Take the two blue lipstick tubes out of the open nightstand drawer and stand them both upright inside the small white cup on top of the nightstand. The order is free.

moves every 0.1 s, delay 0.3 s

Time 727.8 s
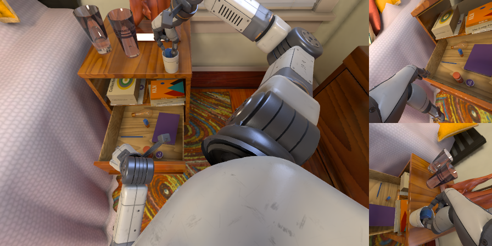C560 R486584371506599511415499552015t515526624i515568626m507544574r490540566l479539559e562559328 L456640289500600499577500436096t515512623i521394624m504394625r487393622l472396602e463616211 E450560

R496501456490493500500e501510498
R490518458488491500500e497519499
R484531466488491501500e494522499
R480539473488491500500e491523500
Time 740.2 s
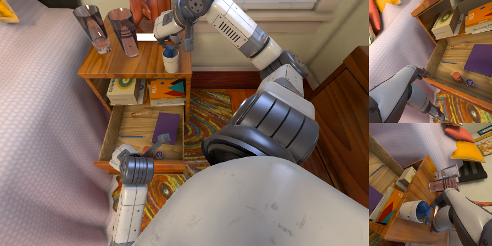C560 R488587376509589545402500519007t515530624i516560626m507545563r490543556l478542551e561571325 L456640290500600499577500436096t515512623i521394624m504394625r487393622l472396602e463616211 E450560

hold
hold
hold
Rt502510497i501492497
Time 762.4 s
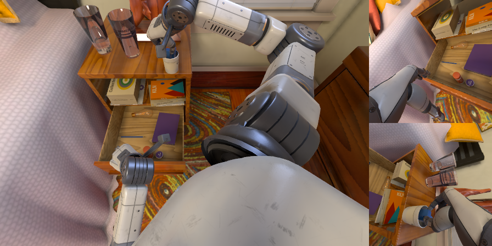C560 R485587372521589540411500546005t516532624i516560625m507543568r490540561l479539555e561558329 L456641290500600499577500436096t515512623i521394624m504394625r487393622l472396602e463616211 E450560

R500502500m500500497l500501498
R500501500m500501498r499501499l500501499
Rt500510497i502489496r500501499
Rt500504499i501496499m500500501
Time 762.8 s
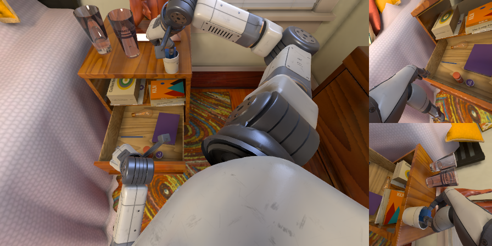C560 R485588372521589540411500546005t516532624i516560625m507544565r490541557l479540552e560560329 L456641290500600499577500436096t515512623i521394624m504394625r487393622l472396602e463616211 E450560

Rt500499500i500501500r500499501l500499501
Rt500497500i499503500r500499501
Rt500495500i499505500
Rt500494500i500507500m500501503r500500502l500500502
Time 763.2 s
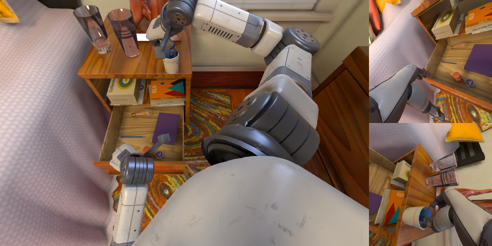C560 R485588372521589540411500546007t515531624i516561625m507544564r490542557l478541551e560560329 L456641290500600499577500436096t515512623i521394624m504394625r487393622l472396602e463616211 E450560

Rt500497500m500500504r500500506l501498503
Rl501499505
Rm499500502r500500504
Rm499500505l500500503
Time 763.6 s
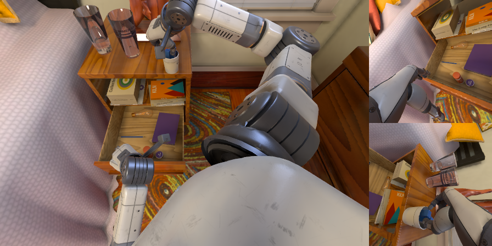C560 R485588372521589540411500546016t515525624i515568626m507544567r490541559l478540553e560560329 L456641290500600499577500436096t515512623i521394624m504394625r487393622l472396602e463616211 E450560

Ri500499500r500500502
Rm500499504l500500502
Rm500500502
hold
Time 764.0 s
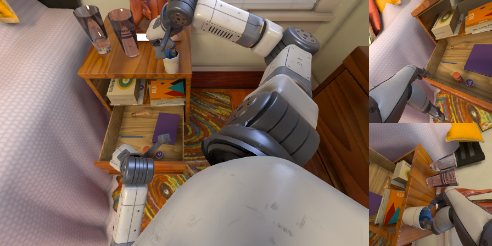C560 R485588372521589540411500546017t515525624i515570626m506544572r490540565l479539558e560560329 L456641290500600499577500436096t515512623i521394624m504394625r487393622l472396602e463616211 E450560

hold
R500495499
R500488499
R499479498
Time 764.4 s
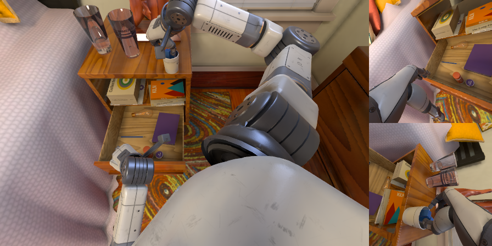C560 R485588372521589540411500546016t515525624i516569626m506543574r490541566l479539560e560560329 L456641290500600499577500436096t515512623i521394624m504394625r487393622l472396602e463616211 E450560

R499473496t500496501i500504500
R500472488t500484501i500516500
R500473477t500485500
R500475470
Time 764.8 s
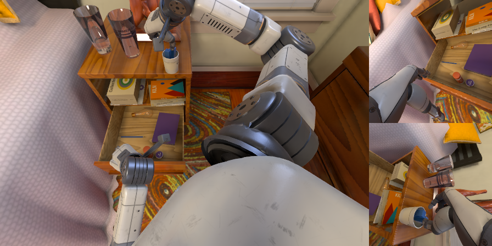C560 R485579371521589540411500546017t515524624i516570626m506544574r490541566l479539560e557561330 L456641289500600499577500436096t515512623i521394624m504394625r487393622l472396602e463616211 E450560

R501478469
R501484475
R500489483
R500494492e498495502
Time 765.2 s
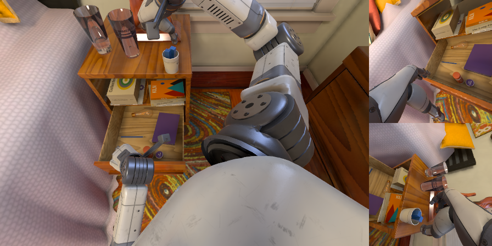C560 R485568359521589540411500546039t515510624i515584626m506544574r490541566l479539560e553560333 L456641290500600499577500436096t515512623i521394624m504394625r487393622l472396602e463616211 E450560

R500498497e501497501
hold
hold
hold
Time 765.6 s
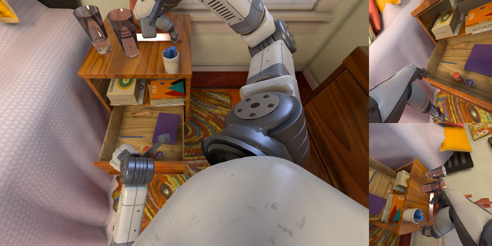C560 R485565355521589540411500546040t515509624i515585626m506544574r490541566l479539560e551559334 L456641289500600499577500436096t515512623i521394624m504394625r487393622l472396602e463616211 E450560

hold
hold
hold
hold
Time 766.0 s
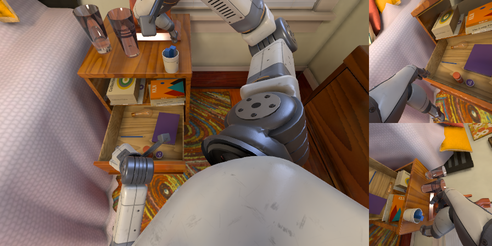C560 R483559352521589540411500545040t515509624i515585626m506544574r490541566l479539560e550553332 L455634287500600499578500437096t515512623i521394624m504394625r487393622l472396602e463610209 E450560

hold
hold
hold
hold
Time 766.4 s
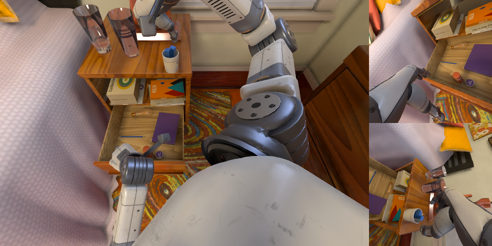C560 R483559352521589540411500545040t515509624i515585626m506544574r490541566l479539560e550553332 L455634287500600499578500437096t515512623i521394624m504394625r487393622l472396602e463610209 E450560

hold
hold
hold
hold
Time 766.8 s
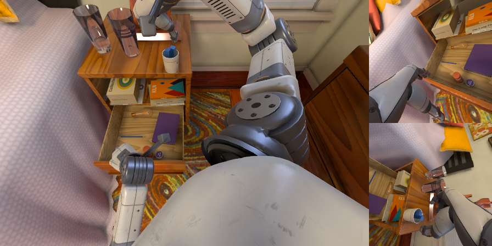C560 R483559352521589540411500545040t515509624i515585626m506544574r490541566l479539560e550553332 L455634287500600499578500437096t515512623i521394624m504394625r487393622l472396602e463610209 E450560

hold
hold
hold
hold
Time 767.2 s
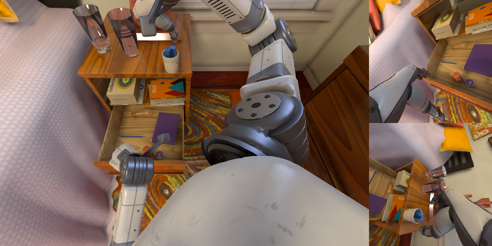C560 R483559352521589540411500545040t515509624i515585626m506544574r490541566l479539560e550553332 L455634287500600499578500437096t515512623i521394624m504394625r487393622l472396602e463610209 E450560

done
